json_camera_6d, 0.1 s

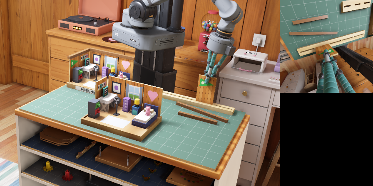R 288 -56 1619, -23 87 44, -97 -17 -17, 12. Base. Camera 681, 7 -92 -38
{"arm": {"position": [0.288, -0.056, 1.619], "rotation": [0.069, 0.465, -0.883, -0.971, -0.171, -0.166], "gripper": 0.012}, "base": [0.000, 0.000, 0.000]}

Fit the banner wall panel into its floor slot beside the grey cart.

{"arm": {"position": [0.288, -0.063, 1.616], "rotation": [0.069, 0.464, -0.883, -0.971, -0.171, -0.166], "gripper": 0.008}, "base": [0.000, 0.000, 0.000]}
